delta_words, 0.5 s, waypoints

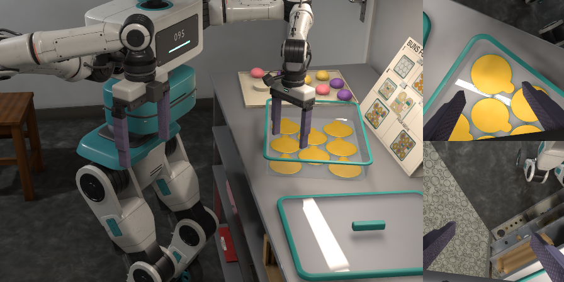R -145 630 1085, 0 100 0, 53 0 85, 128. L 223 808 1448, 1 100 -2, -63 2 78, 97. Base. Camera 901, 0 49 87, 100 0 0

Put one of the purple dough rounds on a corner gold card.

R right 0 L right 58 up 27 away 125 tipaway 1 cw 9 B500500500
